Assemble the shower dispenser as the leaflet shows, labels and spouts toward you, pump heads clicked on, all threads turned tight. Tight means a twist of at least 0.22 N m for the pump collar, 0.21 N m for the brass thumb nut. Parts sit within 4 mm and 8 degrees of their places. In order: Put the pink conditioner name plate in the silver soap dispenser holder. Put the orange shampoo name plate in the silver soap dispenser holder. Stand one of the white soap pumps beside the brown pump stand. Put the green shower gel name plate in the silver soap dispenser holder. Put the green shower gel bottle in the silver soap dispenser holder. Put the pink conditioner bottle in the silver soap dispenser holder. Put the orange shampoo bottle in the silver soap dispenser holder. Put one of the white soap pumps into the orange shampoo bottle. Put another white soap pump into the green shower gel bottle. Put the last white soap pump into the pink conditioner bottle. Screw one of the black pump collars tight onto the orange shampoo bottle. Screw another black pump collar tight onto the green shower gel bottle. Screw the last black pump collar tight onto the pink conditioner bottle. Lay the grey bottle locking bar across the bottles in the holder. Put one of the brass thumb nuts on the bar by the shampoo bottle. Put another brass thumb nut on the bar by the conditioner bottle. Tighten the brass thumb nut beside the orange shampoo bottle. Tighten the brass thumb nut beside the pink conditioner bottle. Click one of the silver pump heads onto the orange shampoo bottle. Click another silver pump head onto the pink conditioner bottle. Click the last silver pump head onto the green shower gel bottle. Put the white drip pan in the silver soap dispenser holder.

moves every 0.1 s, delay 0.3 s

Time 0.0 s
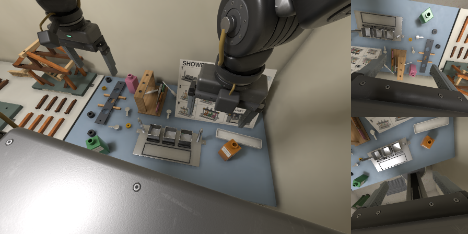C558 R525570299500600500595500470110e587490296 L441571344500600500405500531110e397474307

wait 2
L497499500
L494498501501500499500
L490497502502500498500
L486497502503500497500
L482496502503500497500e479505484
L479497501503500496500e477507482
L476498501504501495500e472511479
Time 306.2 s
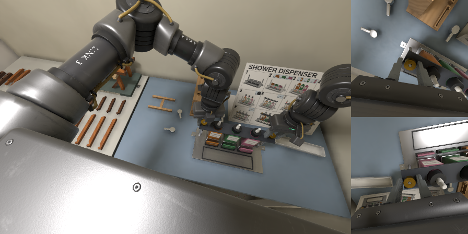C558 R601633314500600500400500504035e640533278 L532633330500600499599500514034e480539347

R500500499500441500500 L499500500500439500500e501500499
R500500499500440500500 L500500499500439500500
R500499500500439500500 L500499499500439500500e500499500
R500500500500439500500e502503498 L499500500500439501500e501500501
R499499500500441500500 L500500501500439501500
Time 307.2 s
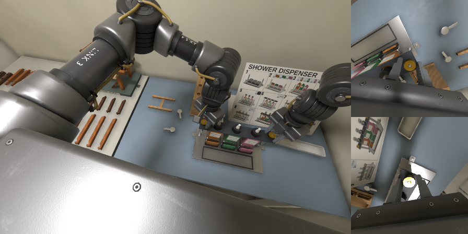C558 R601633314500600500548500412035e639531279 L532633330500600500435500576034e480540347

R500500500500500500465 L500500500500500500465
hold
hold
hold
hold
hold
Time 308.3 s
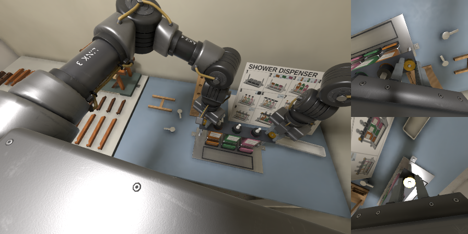C558 R601633314499600500553501415027e639531278 L532633330500600500431500572027e480540347

R500500499499557500500 L500500500500558500500
R499500499499560500500 L500500500500561500500e504487497
R499500500499560500500 L500500499500562500500
R499500500499560500500 L500500499499561500500e506485495
R499500500499560501500 L500500499499561500500
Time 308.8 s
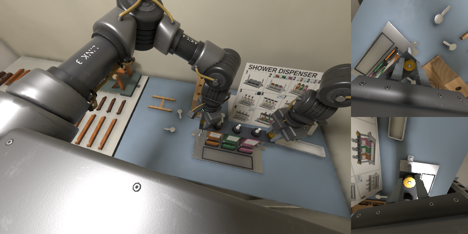C558 R601633314500600500502500400027e640534278 L532634330500600500478500598026e481537347

R500500500499560501500e502504498 L500500499499561500500
R500500500499559501500 L500500499499561500500
R500500500499559500500 L500500499499562500500e507484493
R500500500500559500500 L500500499500562500500
R500500500500560500500 L500499499500562500500e504491496
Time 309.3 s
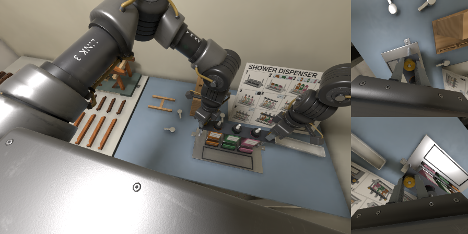C558 R601633314500600500413500451027e641537277 L532634330500600500577500563026e484530344

R500500499500560500500 L500499500500561500500
R500500500500560500500e501503499 L500499501500561499500e499499500
R500500500500561500500 L500499500500562500500e499499500
R500500500499558500500 L500499500500559500500
R500500500499537500500 L500500500500539500500e500499500
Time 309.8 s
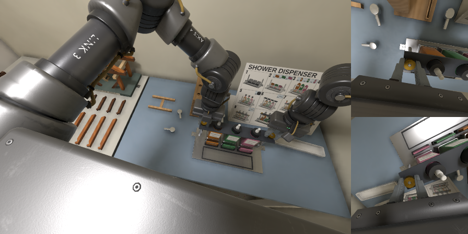C558 R601634314500600500414500552025e642540276 L532634330499600500592500461025e487524341

R500500500500516500500
hold
hold
R500500499500511500500 L500500500500513500500
R499500499500522500500e499492501 L500500500500523500500e498503502
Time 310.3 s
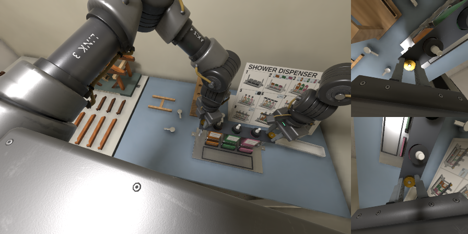C558 R601633314500600500473500596026e642541276 L532633330500600500538500408025e486524341

R500500499500517500500 L500500499500519500500
R500500500500508500500
L500500499499504500500
hold
hold
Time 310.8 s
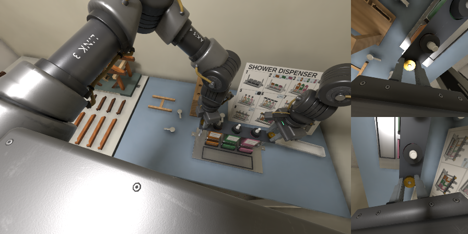C558 R600633314500600500492500600025e641539276 L532633330500600500520500402026e486525342

R500500500500503500511 L500500499500502500518
hold
hold
hold
R500500500
hold
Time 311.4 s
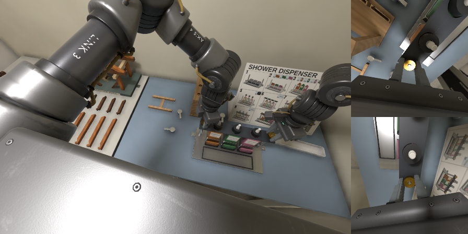C558 R601633314500600500493500600028e641539276 L533633330499600500518500402032e486525342

R500498500 L499497501
R501488500 L495485501500501500500
R504478501 L488473502500503500500
R516477507e505483491 L468479505500506500500
R528484513e505487490 L450497508500509500500
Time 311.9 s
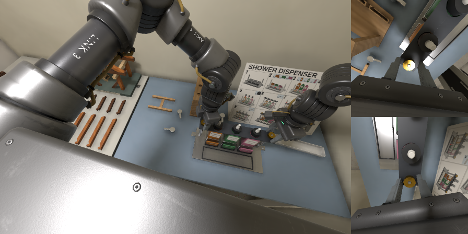C558 R601633314500600500495500600036e641539276 L532633330499600500516500401044e486525342

R531492515 L445522510500511500500
R526498513 L451541510500511500500e462535522
R516500508 L460552507499511500500e462558523
L467554505500510500500e463566518
L473547504500508500500e471556510
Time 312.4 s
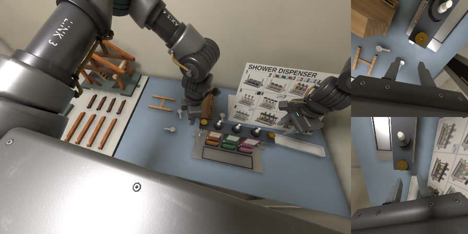C558 R610625318499600500496500600036e644533273 L515629333500600500504500400044e471519348

L480537502501506500500e481539504
R500499500 L490521501501504500500
hold
hold
hold
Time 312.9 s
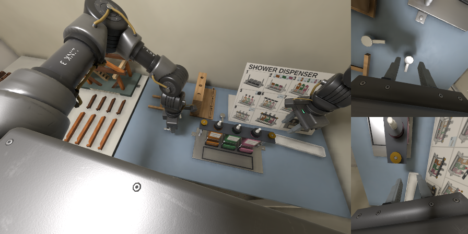C558 R614625320500600500495500600036e644533271 L499654336500600500488500401044e455546355

hold
hold
hold
R499500500
hold
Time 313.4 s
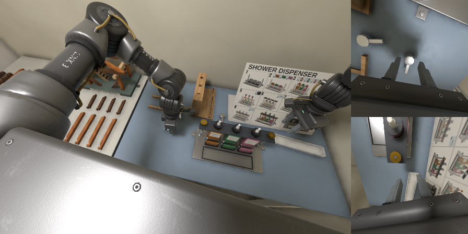C558 R614625320500600500495500600036e644533272 L498656336500600500486500401044e454548355

hold
R500499500
hold
L500505500
L500514500500501500500
L500519500
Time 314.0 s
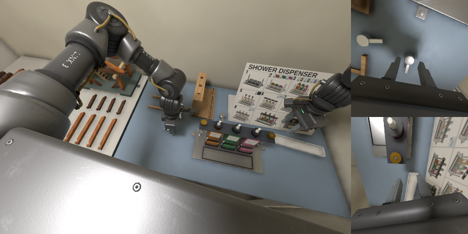C558 R614625320500600500495500600036e644533272 L498656336500600500486500401044e454548355

L500517500500501500500
L500511500e497514499
Le495508500
L499501500
hold
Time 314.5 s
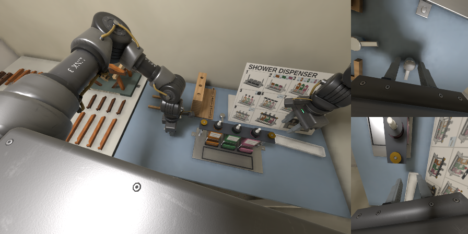C558 R614625320500600500495500600036e644533272 L498663336500600500485500401044e455553354

hold
L500499500500500500460
L500499500500500500460
L500500500500500500460
hold
L500500500500500500470
hold
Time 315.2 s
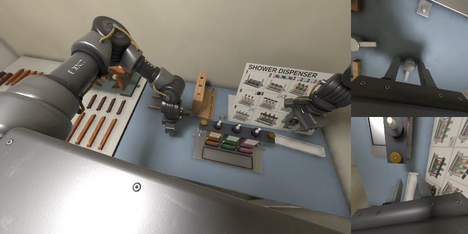C558 R614625320500600500495500600036e644533272 L498664336500600500485500401044e454556354

hold
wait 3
L501486500500497500500
L504470499500493500500
L513457497500483500500
L523452495500472500500
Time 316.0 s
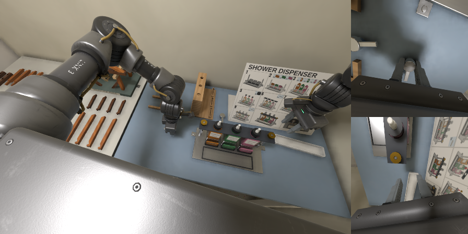C558 R614625320500600500495500600036e644533272 L498663336500600500485500401025e454556354

L531448494499465500500e521464496
L535446494499462500500
L537446494500461500500
L538449493500462501500
L544455492500462500500e536470484
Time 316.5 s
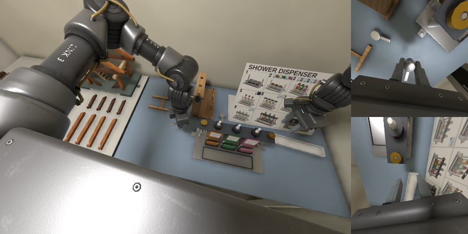C558 R614625320500600500495500600036e644533272 L508640334500600500528499404025e458541354

L550463490500462500500e542470479
L554473489500463500500e545479477
L553482490500466500500
L543492492500473500500
L529500495500481500500
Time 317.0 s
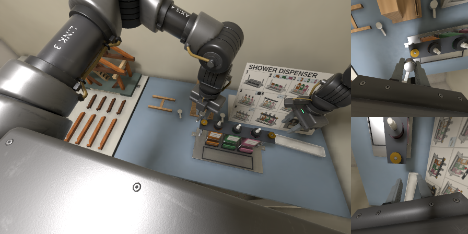C558 R614625320500600500495500600036e644533272 L531616330500600500583500444025e475524347

L515502498500490499500
hold
L500500500
hold
L500501499
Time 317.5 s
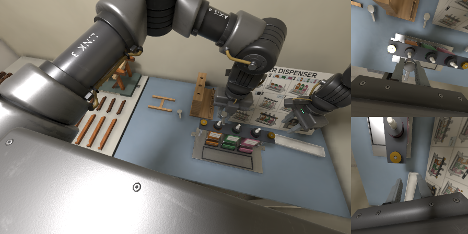C558 R614625320500600500495500600036e644533272 L548614326500600500597500477025e491524338

L500508500
L499514500
L499516500
L499515500
L499514500
